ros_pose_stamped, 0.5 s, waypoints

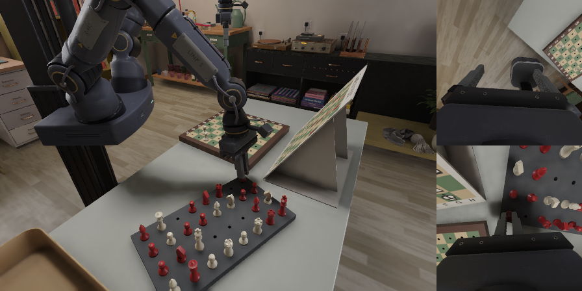R 543 -377 53, 14 -10 -99, -60 -80 0, 11. L 504 308 289, 0 0 -100, 0 -100 0, 110. Base. Camera 492 -877 468, -3 84 -55, 100 2 -2
right_pose: {position: {x: 0.5429, y: -0.3772, z: 0.0530}, orientation: {x: 0.945, y: -0.314, z: 0.082, w: 0.027}}
right_gripper: {position: 0.0108}
left_pose: {position: {x: 0.5041, y: 0.3083, z: 0.2889}, orientation: {x: -1.000, y: 0.000, z: 0.001, w: 0.000}}
left_gripper: {position: 0.1100}
base: {forward: 0.0000, left: 0.0000, turn_left: 0.000}

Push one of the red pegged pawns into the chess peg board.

right_pose: {position: {x: 0.5679, y: -0.2932, z: 0.0799}, orientation: {x: 0.945, y: -0.314, z: 0.082, w: 0.027}}
right_gripper: {position: 0.0000}
left_pose: {position: {x: 0.5041, y: 0.3085, z: 0.2888}, orientation: {x: -1.000, y: 0.000, z: 0.001, w: 0.000}}
base: {forward: -0.0001, left: -0.0001, turn_left: 0.000}
